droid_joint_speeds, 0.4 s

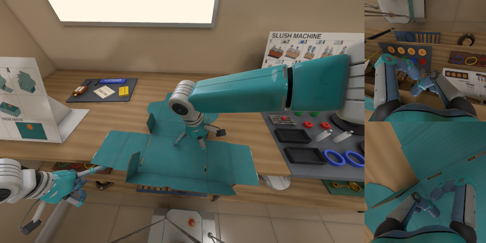R joints 55 -1 -85 50 50 -80 -32, 412 -52 825, 8 -31 -95, -21 93 -31, 63, tips 0 23 85, 20 0 91, 0 100 104, -20 0 91. L joints -3 55 -52 99 34 -40 0, 233 343 756, 19 -18 -97, -69 68 -26, 63, tips 0 -24 85, 19 0 91, 0 -100 105, -19 0 91. Torso joints 630. Base. Head 4 49. Camera 153 4 1221, 65 4 -76, 7 -100 0

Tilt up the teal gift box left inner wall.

[0.00, 0.00, 0.00, 0.00, 0.00, 0.00, 0.00, 0.61, 0.000, 0.000, 0.000, 0.000, 0.000, 0.000, 0.000, 0.000, -0.001, 0.000, 0.000, 0.000, 0.26, 0.18, 0.04, 0.82, 0.08, -1.02, 0.40, 0.50, 0.000, 0.000, 0.000, 0.000, 0.000, 0.000, 0.000, 0.000, 0.000, 0.000, 0.000, 0.000, -0.001, 0.000, 0.000, 0.000, 0.00, 0.00]
